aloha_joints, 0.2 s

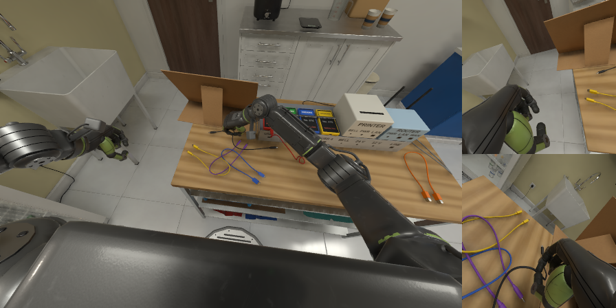R joints 54 11 -57 75 62 -64 -36, 537 55 75, 16 -1 -99, 16 99 1, 0, tips 18 38 107, 20 51 109, 6 45 63, -10 42 56, -22 42 51. L joints 56 112 -70 143 55 -47 81, 328 373 196, 10 -23 -97, -90 -43 1, 9, tips 18 -29 107, 18 -64 108, 6 -43 74, -10 -40 66, -21 -39 60. Torso joints 467. Base. Head 7 57. Camera 92 11 603, 54 6 -84, 12 -99 0
[0.986, 1.947, -1.219, 2.488, 0.952, -0.826, 1.411, 0.10, 0.018, -0.029, 0.107, 0.018, -0.064, 0.108, 0.006, -0.043, 0.074, -0.010, -0.040, 0.066, -0.021, -0.039, 0.060, 0.947, 0.186, -1.002, 1.301, 1.085, -1.113, -0.632, 0.00, 0.018, 0.038, 0.107, 0.020, 0.051, 0.109, 0.006, 0.045, 0.063, -0.010, 0.042, 0.056, -0.022, 0.042, 0.051, 0.467, 0.000, 0.000, 0.000, 0.122, 0.991]

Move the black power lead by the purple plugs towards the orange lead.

[0.986, 1.947, -1.219, 2.488, 0.952, -0.827, 1.411, 0.09, 0.018, -0.029, 0.106, 0.018, -0.064, 0.108, 0.006, -0.043, 0.075, -0.010, -0.040, 0.066, -0.021, -0.039, 0.059, 0.947, 0.186, -1.002, 1.301, 1.087, -1.113, -0.632, 0.00, 0.019, 0.048, 0.101, 0.021, 0.041, 0.102, 0.006, 0.044, 0.063, -0.011, 0.042, 0.056, -0.021, 0.041, 0.052, 0.467, 0.000, 0.000, 0.000, 0.122, 0.991]
